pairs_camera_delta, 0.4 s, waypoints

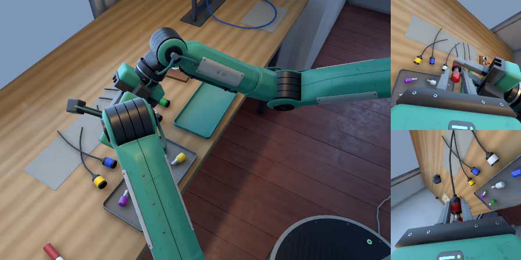R -191 -34 746, -63 72 29, 71 39 59, 25. L -174 -22 708, -32 -5 95, 45 -89 10, 32. Camera 1578, 0 -61 -80

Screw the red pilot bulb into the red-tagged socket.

R: position x=+0 y=+0 z=+0 grip=-11 | L: position x=+3 y=+2 z=+0 rotation rx=+12.7 ry=-14.0 rz=-6.1
